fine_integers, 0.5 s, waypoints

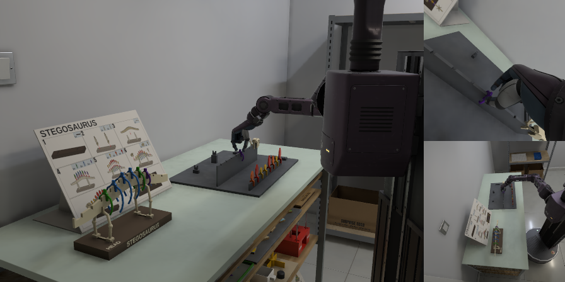R 300 -611 101, 0 0 -100, 92 -40 0, 8, tips 13 24 105, 13 54 105, 5 36 62, -8 34 55, -18 32 50. Base. Camera 342 908 474, 4 -97 -22, -100 -4 0
29975,-61130,10087,-26258,-17240,-8,828,1269,2434,10460,1279,5420,10519,517,3624,6238,-805,3399,5513,-1788,3249,5021,0,0,0

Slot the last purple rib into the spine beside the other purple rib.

29990,-61110,10070,-26332,-17136,-13,43,1269,2934,10460,1378,4866,10527,513,3619,6242,-807,3408,5440,-1732,3236,4974,2,-23,1
